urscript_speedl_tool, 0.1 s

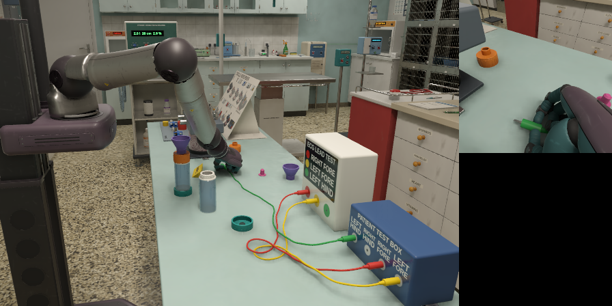R -17 487 1295, -24 85 48, 89 0 45, 1, tips 17 35 105, 19 57 107, 7 44 70, -10 40 62, -21 39 56. Base. Camera 486, 0 31 95, 100 0 0

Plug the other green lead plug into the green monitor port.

speedl(in_tool([-0.088, 0.008, -0.181, -0.06, -0.08, 0.18]), a=5)
rq_move(255)
set_thumb([0.000, 0.000, 0.000])
set_index([0.000, 0.000, 0.000])
set_middle([0.000, -0.001, -0.018])
set_ring([0.000, 0.000, -0.016])
set_little([0.000, 0.000, 0.000])
set_base([0.000, 0.000, 0.00])
